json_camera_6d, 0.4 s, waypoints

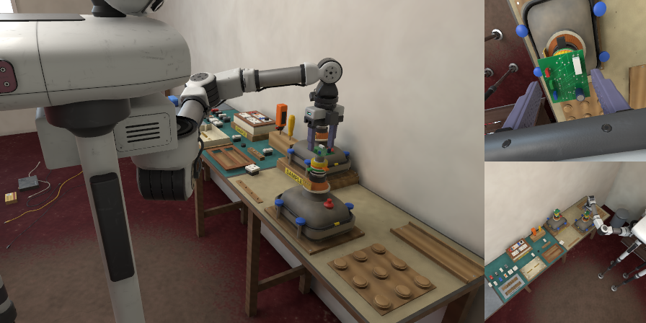R 242 -51 1055, -1 91 41, 90 -17 41, 65. Base. Camera 1470, 2 -90 -43
{"arm": {"position": [0.242, -0.051, 1.055], "rotation": [-0.444, -0.367, 0.817, 0.896, -0.174, 0.408], "gripper": 0.065}, "base": [0.000, 0.000, 0.000]}

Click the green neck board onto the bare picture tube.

{"arm": {"position": [0.186, -0.077, 1.011], "rotation": [-0.444, -0.367, 0.818, 0.896, -0.174, 0.408], "gripper": 0.110}, "base": [0.000, 0.000, 0.000]}
